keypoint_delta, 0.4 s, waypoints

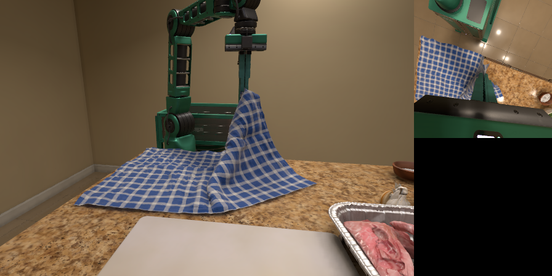R 125 45 850, 1 100 1, 100 -1 -1, 2. Camera 1207, 0 25 97, 100 0 0

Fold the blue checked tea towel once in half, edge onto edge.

R476478505505499499496499500
